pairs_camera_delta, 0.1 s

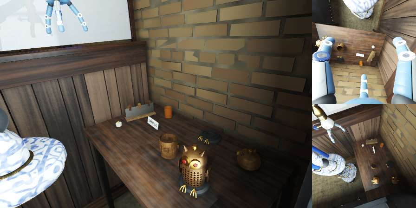R -358 -297 689, 7 92 39, -28 -35 89, 142, tips 0 -82 147, 71 41 147, -71 41 147. Base. Camera 561, -7 -92 -38

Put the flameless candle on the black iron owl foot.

position x=+1 y=+0 z=+0 rotation rx=+0.0 ry=+0.0 rz=+0.1 | base forward=+28 left=+3 turn_left=+0.0
